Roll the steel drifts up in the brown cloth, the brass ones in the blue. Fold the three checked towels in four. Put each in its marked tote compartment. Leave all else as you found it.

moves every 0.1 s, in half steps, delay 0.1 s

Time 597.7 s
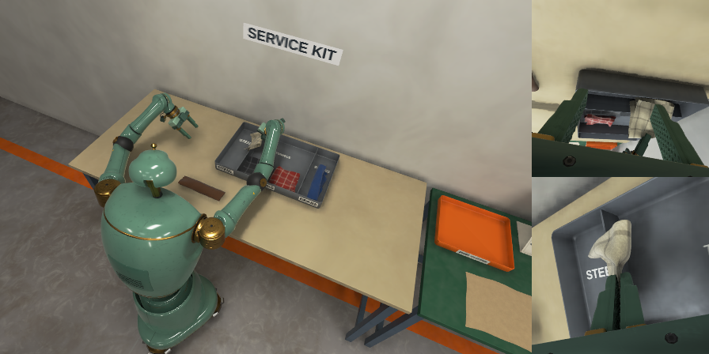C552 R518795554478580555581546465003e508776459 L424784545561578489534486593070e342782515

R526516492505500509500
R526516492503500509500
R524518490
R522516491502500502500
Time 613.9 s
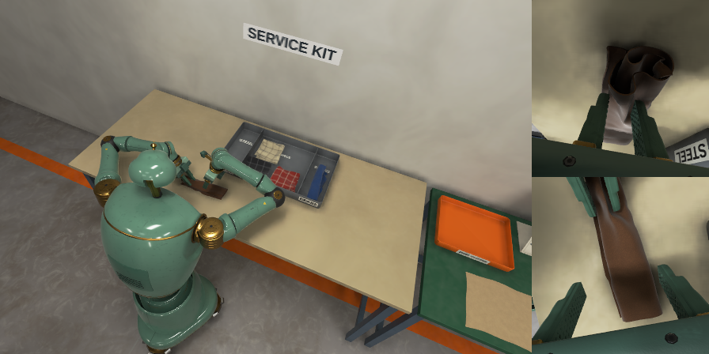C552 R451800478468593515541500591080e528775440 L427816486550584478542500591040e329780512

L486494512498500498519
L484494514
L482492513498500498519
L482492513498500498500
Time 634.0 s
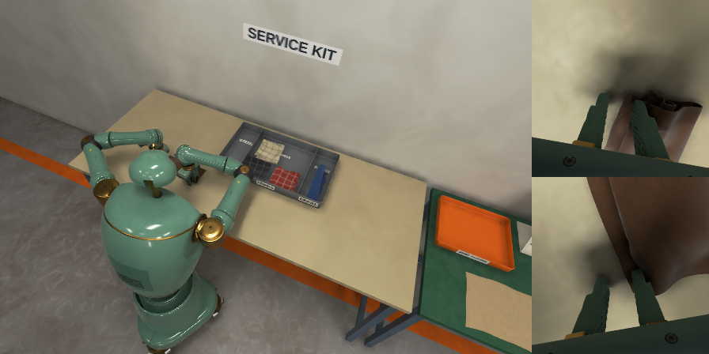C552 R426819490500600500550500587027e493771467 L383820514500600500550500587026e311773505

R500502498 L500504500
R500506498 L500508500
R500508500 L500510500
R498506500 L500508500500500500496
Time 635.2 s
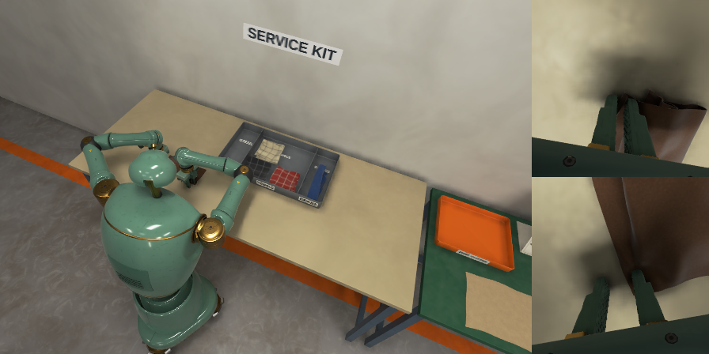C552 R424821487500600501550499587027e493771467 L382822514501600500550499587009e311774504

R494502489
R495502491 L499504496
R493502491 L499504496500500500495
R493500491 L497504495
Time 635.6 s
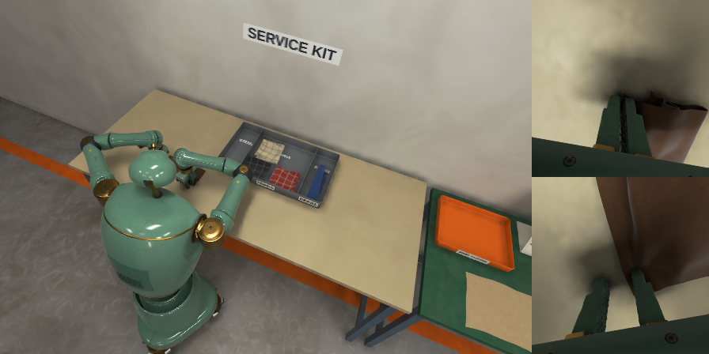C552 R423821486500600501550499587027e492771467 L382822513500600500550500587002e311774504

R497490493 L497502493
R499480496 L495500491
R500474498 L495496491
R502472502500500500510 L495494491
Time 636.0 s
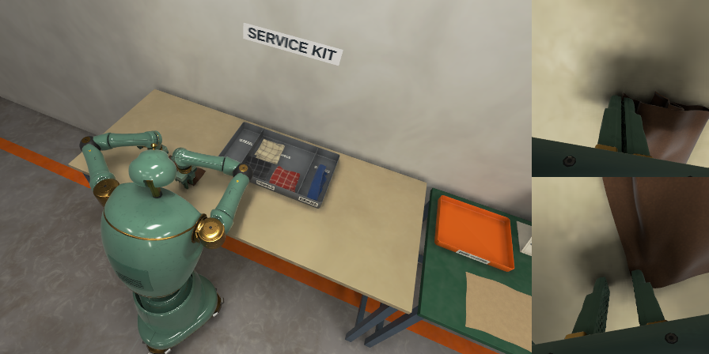C552 R422818484500600500550500587027e492769467 L382822512500600500550500587002e310774504

R508480515
R512488526
R511494520
hold
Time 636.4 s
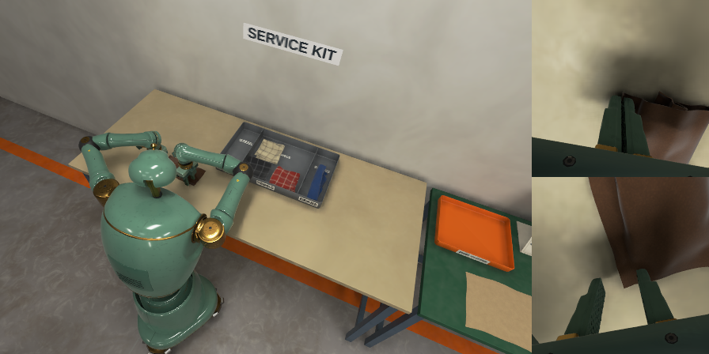C552 R424815488500600500550500587037e492767467 L381821511500600500550500587001e309773503

hold
hold
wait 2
R500508500500500500495
R502518502500500500491
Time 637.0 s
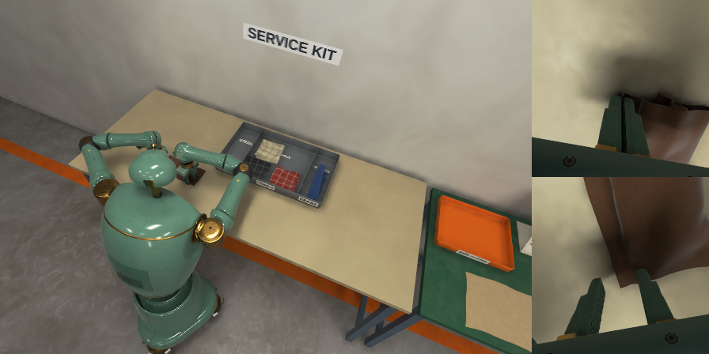C552 R425814489500600500550500587037e493767466 L381821511500600500550500587001e309773503

R504524503
R504522503
R502516502
R502510500
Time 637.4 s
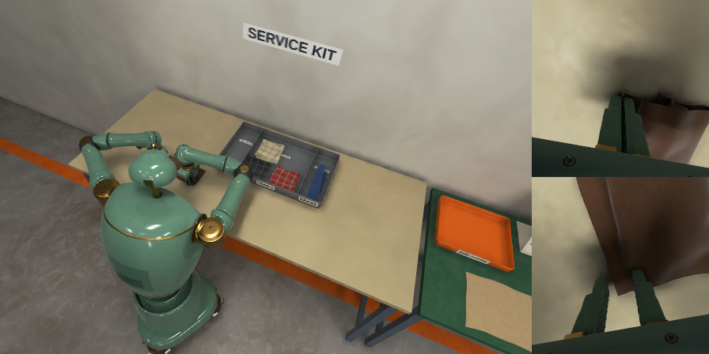C552 R425819489500600500550500587028e493770467 L381821511500600500550500587001e309773503

R500508498
R500506498500500500495
R498502498
R498502498500500500494
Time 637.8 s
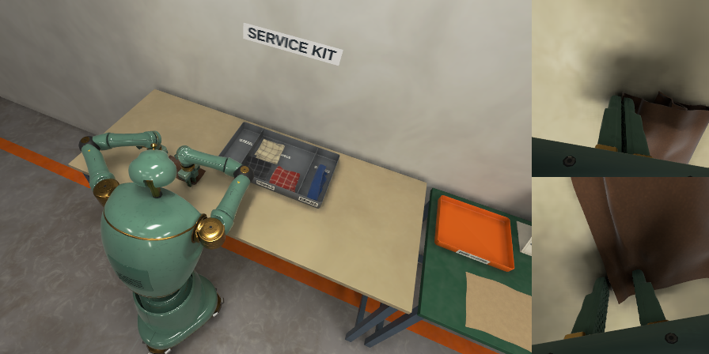C552 R425821489500600500550500587024e493772467 L381821511500600500550500587001e309773503

R499502496
R497502495500500500495
R497502495
R497502493500500500496
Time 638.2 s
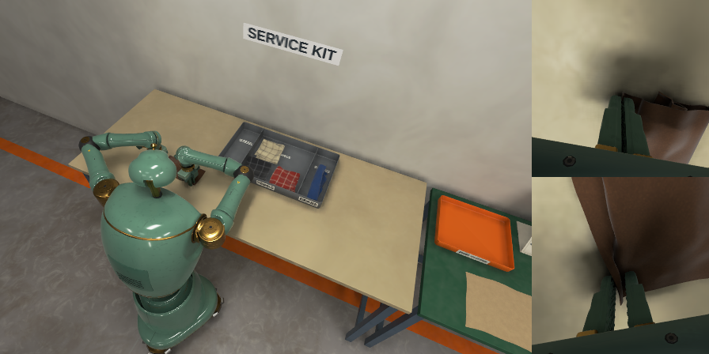C552 R425821489500600500550500586013e493772467 L381821511500600500550500587001e309773503

hold
R499502496498500500497
R497502495
R497502495
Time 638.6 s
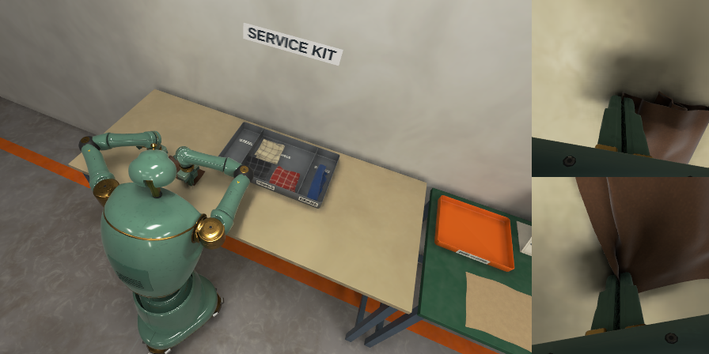C552 R425821488500600500550500587003e493771467 L381821511500600500550500587001e309773503

R497502493
hold
hold
hold
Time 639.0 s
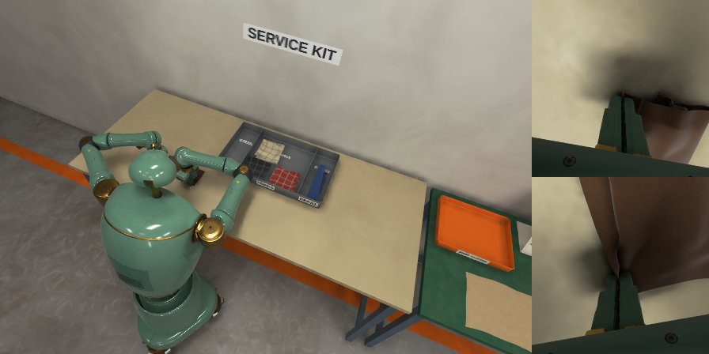C552 R424821488500600500550500587003e492771467 L381821511500600500550500587001e309773503

R500490498 L500490502
R502480500 L501480504
R502472502 L503476505
R501470504 L505476505
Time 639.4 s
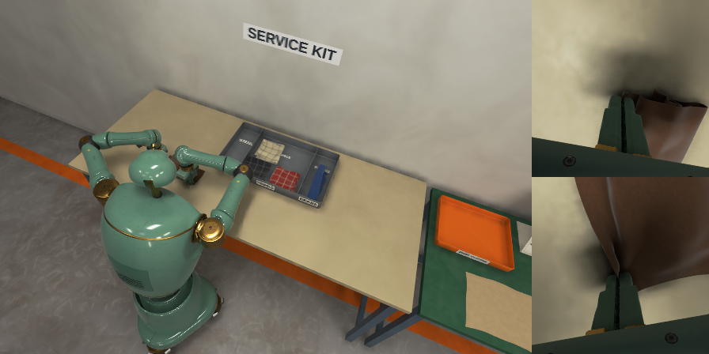C552 R425818488500600500550500587002e493770467 L381818512500600500550500587001e310772504

R503470507 L505474507
R506468511 L506470511
R508466511 L508470513
R508466511 L510468514
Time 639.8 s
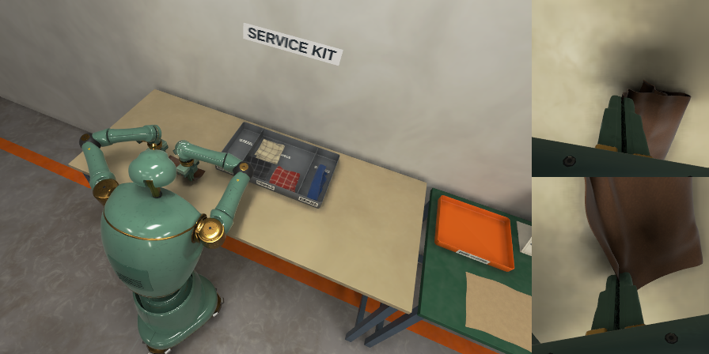C552 R426811490500600500550500587002e493765466 L383812514500600500550500587001e311769504

R508466513 L508468513
R508466513 L508470513
R511464520500500502500 L511470520498500500500
R514464527498500502500 L514472525496500501500
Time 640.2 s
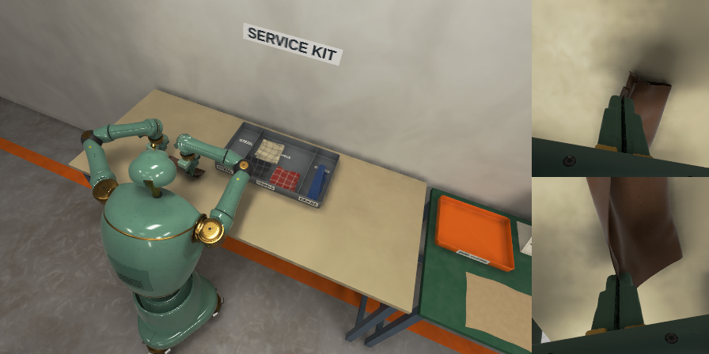C552 R427804493500600500550500587002e493760465 L385806518500600500550500587001e314765505

R516466529496500501500 L516472527497500504500
R516466529496500501500 L516472527497500504500
R516464529497500504500 L516472527496500501500
R517466531497500504500 L516474527496500501500
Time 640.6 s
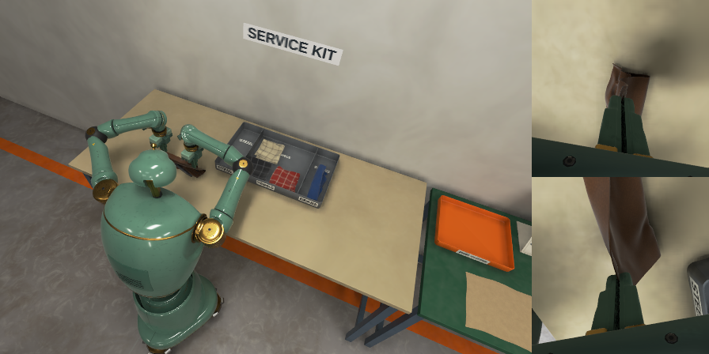C552 R431796500498600497550504587002e492756465 L388800524498600496550504586001e320761508

R521478536496500501500 L517484531498500502500
R520492538496500501500 L521494536497500504500
R522498540498500502500 L521500536
R524498542498500502500 L521500536498500502500
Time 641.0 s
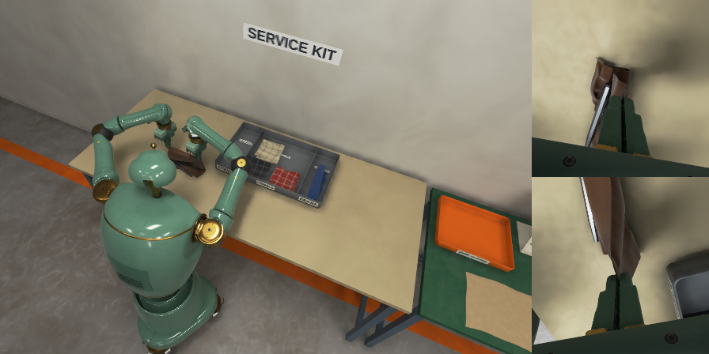C552 R436793508496600493550508586002e490755465 L393797531496600493550508586001e327759510

R522498542498500502500 L521498536496500501500
R520498538498500502500 L519498533
R515498523 L513500520500500502500
R505498507500500500500
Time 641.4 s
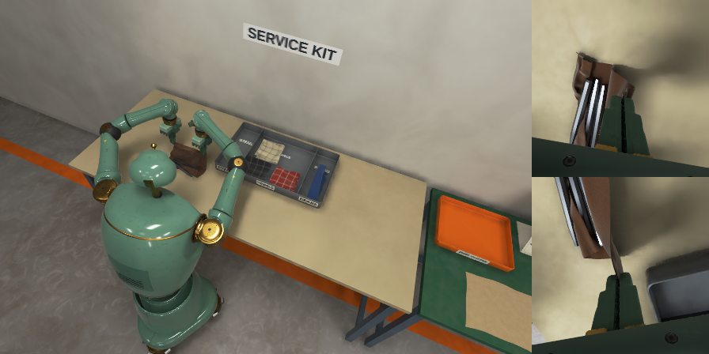C552 R440793517495599491550511586002e486757467 L397797539495599491550510586001e335758512

hold
hold
hold
hold
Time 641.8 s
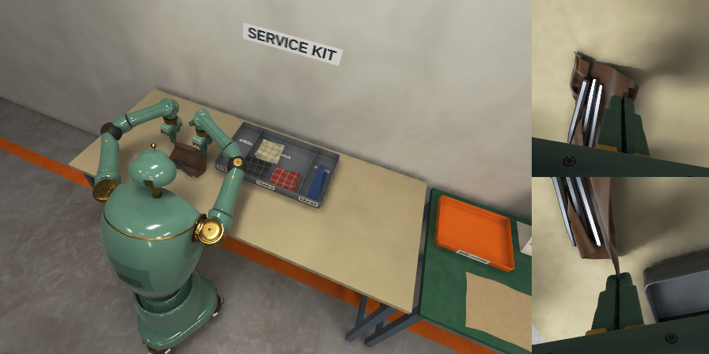C552 R441793517495599491550511586002e486757467 L397797539495599491550510586001e336758512

hold
R506508511 L506508511498500502500
R514518525 L515516523496500501500
R519522531 L520522527493500503500
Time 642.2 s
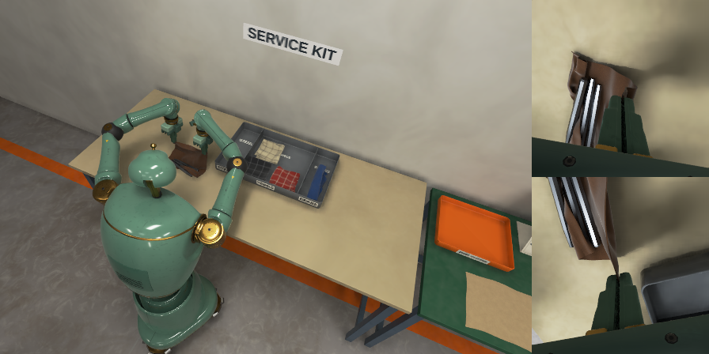C552 R442794519495599491550510586002e485757467 L398798541494599490550512586001e338759513

R519522531 L518520527495500503500
R518520529 L518518525495500503500
R516522527 L516520525495500503500
R514526525 L515524523
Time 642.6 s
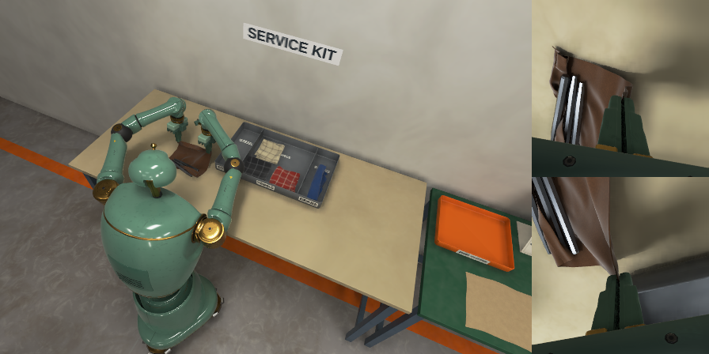C552 R446799526495599490550511586002e482762469 L402803547492598485549517585001e347761514

R513532520 L513526518498500502500
R512532516 L514526516498500502500
R512534516 L511528518498500502500
R510532516 L511528518497500504500
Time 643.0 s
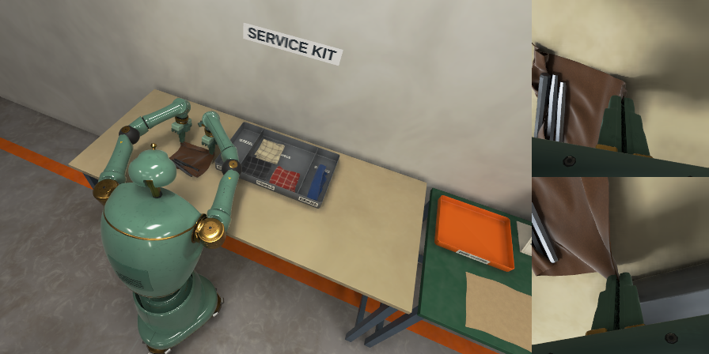C552 R449806530495599490550511586002e479766470 L405809551491598482549520585001e354765515

R508532515 L512526516495500503500
R508528511 L508522511
R505524507 L505518507
R503520505 L505518505500500500500
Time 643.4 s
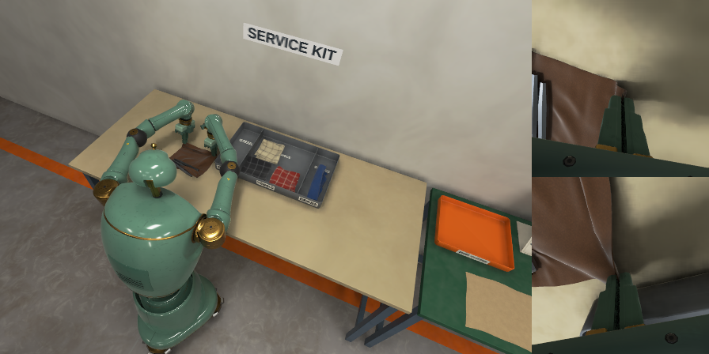C552 R451813533495599490550511586002e477771471 L407815555489597480549523584001e362769515

R503522505 L505518505
R505522505 L505518505498500502500
R503520505500500500510 L503516505498500502510
R503510505 L504508503
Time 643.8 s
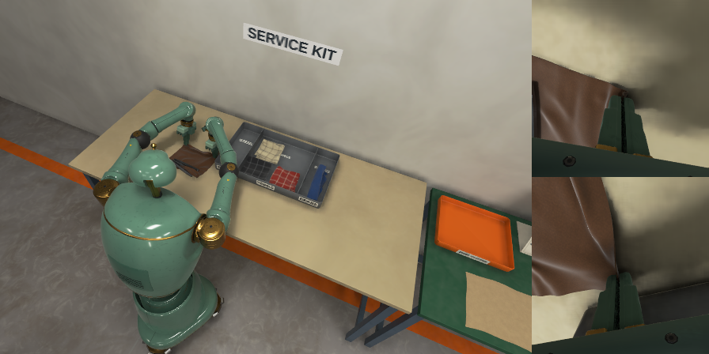C552 R452818535495599491550511586002e476774471 L408819556488597478549525584001e366771514

R502502502502500500517 L502500502502500500513
hold
R500494500 L500494500
R494480497502500498500 L496482497505500497500
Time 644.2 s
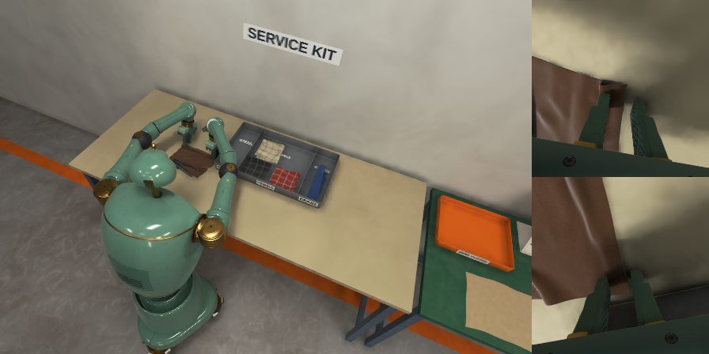C552 R452819535495599491550510586024e475774472 L409820557488597479549524584024e368772514

R489466494505500497504e509476497 L493468495509500493504
R487458494507500497500e511472498 L491460493513500492500
R481458491507500497500 L489462490511500492500
R463474478 L474472484504500488500
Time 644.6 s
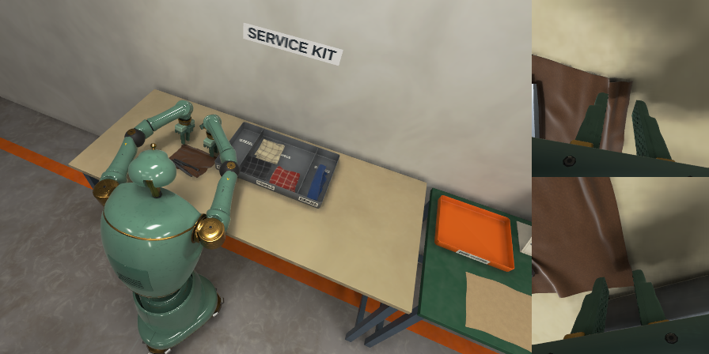C552 R450812535497600495550506586028e477770471 L408813556492599486550516585028e360769515

R441490462502500498500 L457478475499498484500
R428496454502500498500 L448482470497498479500
R428496454502500498503 L448482468495500479500
R428496454 L450482468495500481500
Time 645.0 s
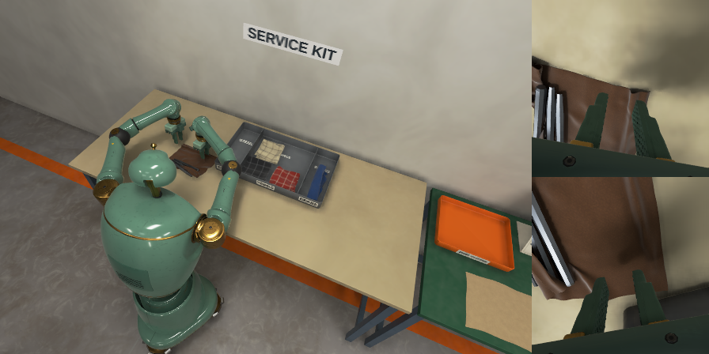C552 R437810527498600497550503587030e479769471 L399809551505599487550509586028e342769515

R428496454500500498500 L450482470495498481500
R428496454502500498500 L448480470495498481500
R428496454502500500503 L448480468495498479500
R430496455502500500500 L450482468495500479500
